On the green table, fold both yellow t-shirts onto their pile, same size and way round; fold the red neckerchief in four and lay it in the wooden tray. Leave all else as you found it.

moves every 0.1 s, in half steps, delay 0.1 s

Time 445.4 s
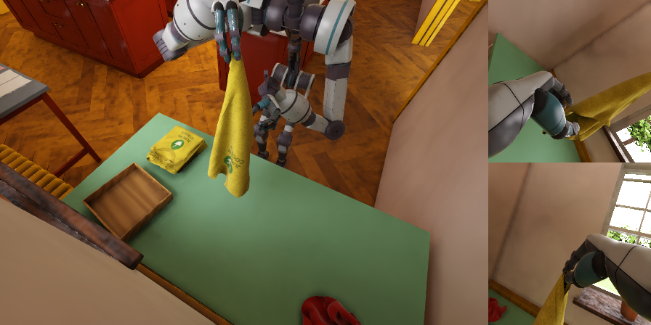C554 R495580394512570430475433430000t523551654i532568656m505560654e423633505 L516668425430500429429500570047t521476653i530409654m506408655e628732478

hold
hold
hold
hold
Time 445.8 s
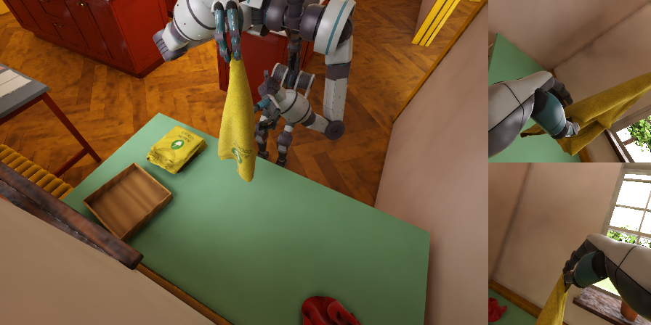C554 R495580394512570430475433430000t523551654i532568656m505560654e423633505 L516668425430500429429500570047t521476653i530409654m506408655e628732478

hold
hold
hold
hold
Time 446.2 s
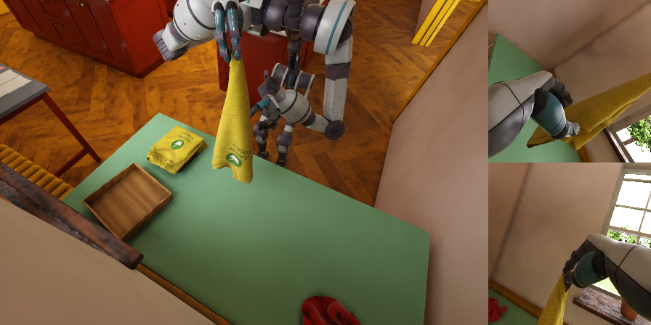C554 R495580394512570430475433430000t523551654i532568656m505560654e423633505 L516668425430500429429500570047t521476653i530409654m506408655e628732478

hold
hold
hold
hold
